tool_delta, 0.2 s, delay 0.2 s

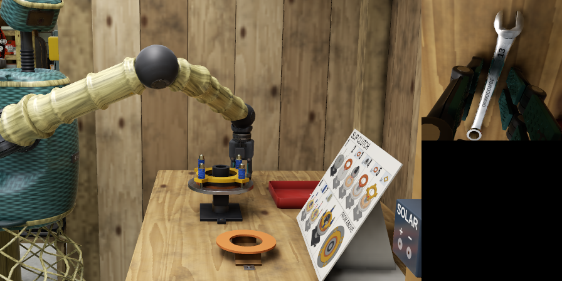R 109 494 1812, 0 100 0, 98 0 -17, 32. Base. Camera 512, 0 19 98, 100 -1 0

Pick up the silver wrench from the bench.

R500500502500500500490 B500500500
